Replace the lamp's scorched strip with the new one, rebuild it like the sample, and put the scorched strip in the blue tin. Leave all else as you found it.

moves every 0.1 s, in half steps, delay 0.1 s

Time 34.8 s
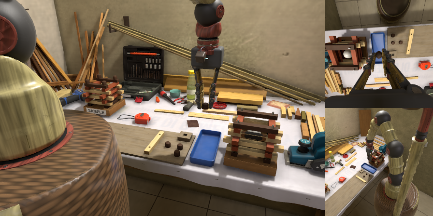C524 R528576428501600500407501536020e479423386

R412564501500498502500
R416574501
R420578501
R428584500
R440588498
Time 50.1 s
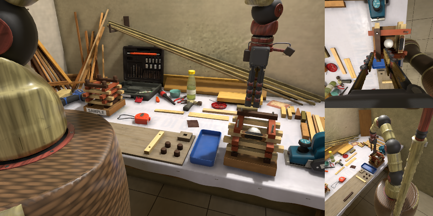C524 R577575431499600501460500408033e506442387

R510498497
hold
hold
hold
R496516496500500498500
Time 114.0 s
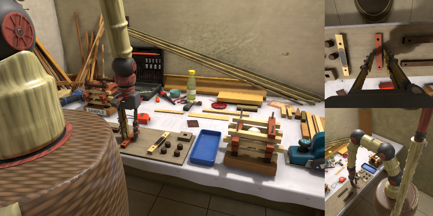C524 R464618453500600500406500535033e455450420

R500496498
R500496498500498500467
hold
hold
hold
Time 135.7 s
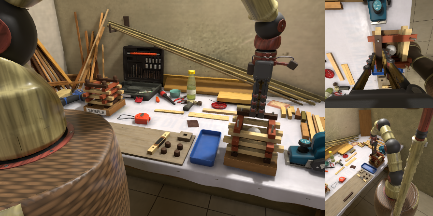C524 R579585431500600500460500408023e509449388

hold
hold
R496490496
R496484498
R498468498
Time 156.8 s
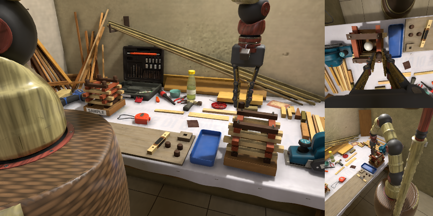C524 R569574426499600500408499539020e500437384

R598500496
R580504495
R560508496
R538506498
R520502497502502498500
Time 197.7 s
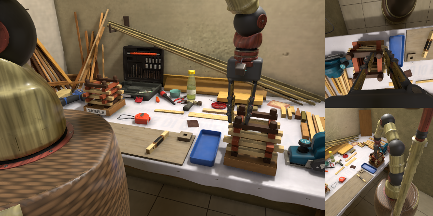C524 R557580413500600499408500540034e495433378

R496458498
R488452501
R476460507
R461476514
R441490524
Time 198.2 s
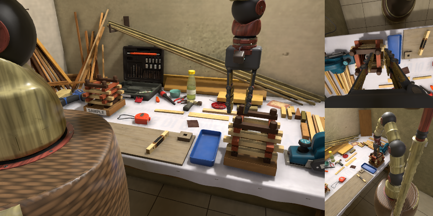C524 R554571414501600500408501540034e489427377

R424498533500498500500
R408504536
R404512536500498502500
R406528536502496502500
R410542536
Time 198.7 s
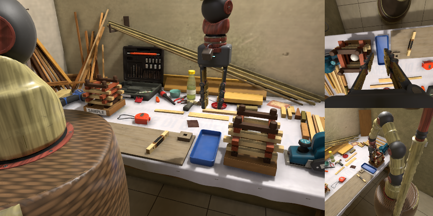C524 R535572422501600499408501539034e480424380

R412550533
R414552533500498502500
R414552533
R414552533502498502500
R414554533
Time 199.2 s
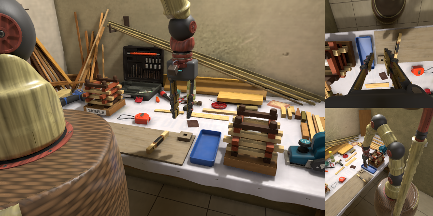C524 R512586432501600499407501537034e474428390

R414554533502498500500
R414552533
R416554533502498502500
R418554533
R428550528
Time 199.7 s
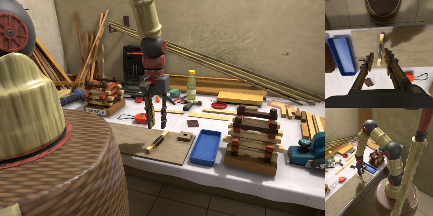C524 R488602443501600500407501536034e465439406

R441538524
R459526515
R476512507
R488502503
hold
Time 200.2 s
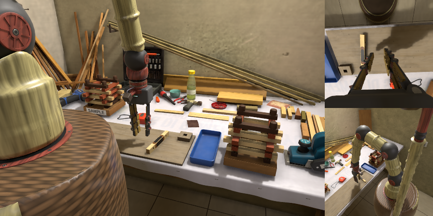C524 R476611448500600500406500535034e461443412

hold
hold
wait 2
R500498498
hold
hold
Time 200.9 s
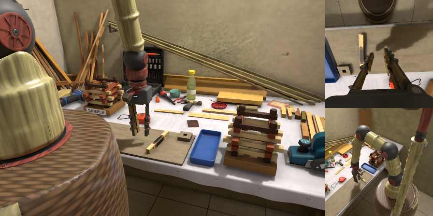C524 R476611448500600500406500535034e461443412

hold
R514496495500502500500
R532496492500506500500
R551498487500512500500
R563500482500514500500
R559500482500512498500
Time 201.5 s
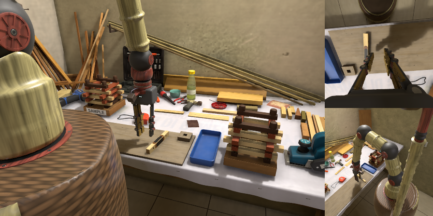C524 R484611446500600500409500541034e467444410

R547504487500510498500
R526518492500508498500
R508530496
R498530496
R498524498
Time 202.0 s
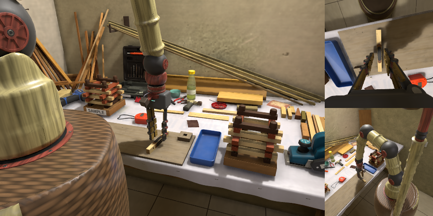C524 R493616444500600500412500547034e473449411

hold
R498502496500500500500
R498496498
R498496498500500500466
hold
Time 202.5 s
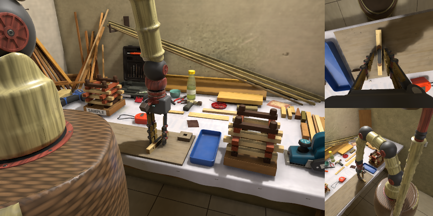C524 R493618444500600500412500547034e473451412

hold
hold
hold
hold
hold
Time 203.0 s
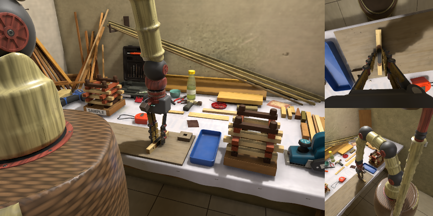C524 R493618444500600500412500547015e473451412

hold
hold
hold
hold
hold
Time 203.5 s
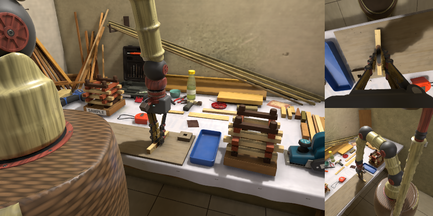C524 R493618444500600500412500547014e473451412

R498486498
R498472498
R502444498
R508420496500498500500
R528410492500496500500
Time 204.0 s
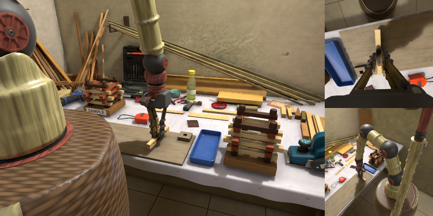C524 R493611444501600500412500547014e472446409

R547420487500494500500
R571446486498492502500
R591472482498492500500
R605490480500492500500
R607496478500490498500
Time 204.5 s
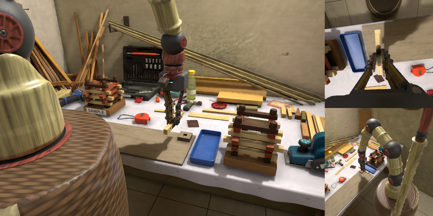C524 R511596441500600500409499541014e476436399

R603496478500492498500
R593496478500494498500
R575500481500494498500
R557502487
R534502492
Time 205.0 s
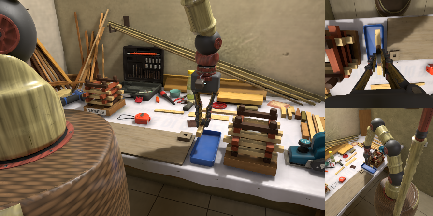C524 R537597435499600500406499535014e491442395

R518500495500498498500
hold
hold
R498496498
hold
R498500498
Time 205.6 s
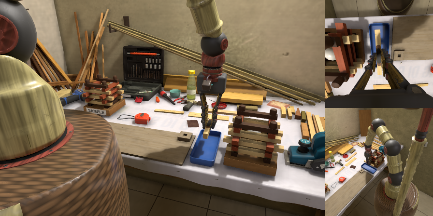C524 R539597435500600500406500534014e492443395

R496512498
R494530498
R492552498500502500500
R492568498
R494566498
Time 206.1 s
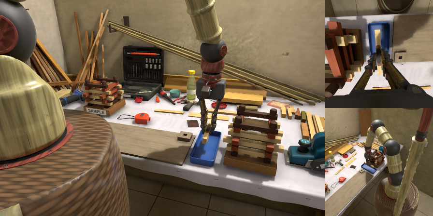C524 R538606435499600500406499535014e496450398

R496552498
R498534498
R498524496
R498516496
R498514498
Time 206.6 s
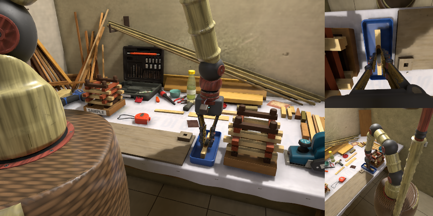C524 R538619435500600500406500535014e499458401

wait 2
R498500498
hold
R498500498500500500519
R498498498
R498496498
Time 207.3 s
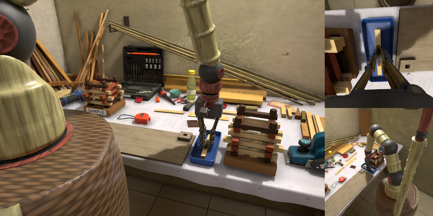C524 R538620435500600500406500535014e499459401

hold
R498492496
R496474496
R496452498
R498422498
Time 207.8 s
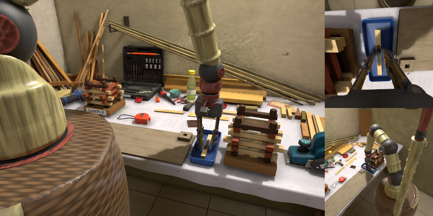C524 R538617435500600500406500535033e498455400

R498400498
R498386498
R496384494500500500540
R483392483498500500540
R466402466498500500540
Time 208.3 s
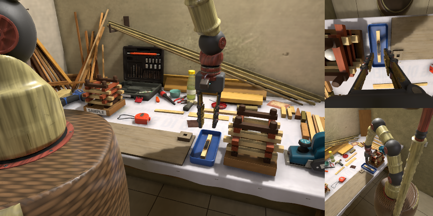C524 R537591434501600501406500535033e487435391

R447416449500500502540
R434428438500500502540
R434440436498500502535
R442448443
R457462457
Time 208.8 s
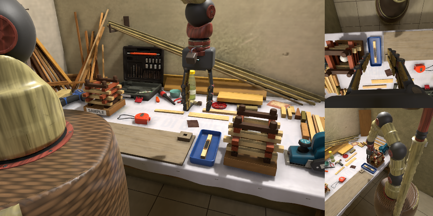C524 R523571421501600501406500535067e472419376

R470476472
R485488487
hold
hold
hold
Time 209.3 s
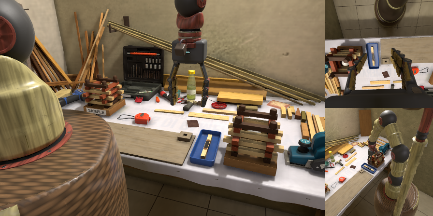C524 R518567416500600500406500535080e469416373

hold
hold
R496496496
R496496494
R496496496
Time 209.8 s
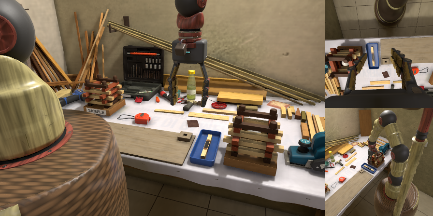C524 R518567416500600500406500535080e468416373

hold
hold
hold
hold
hold
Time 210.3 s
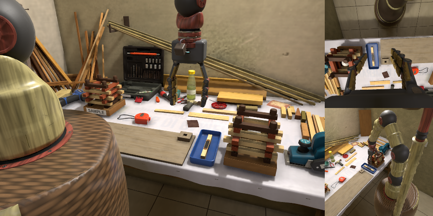C524 R518567416500600500406500535080e468416373

hold
hold
hold
hold
hold
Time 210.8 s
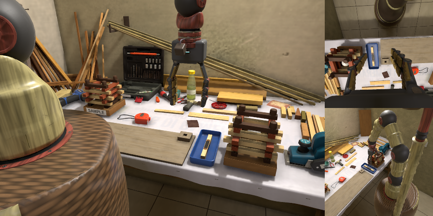C524 R518567416500600500406500535080e468416373

done
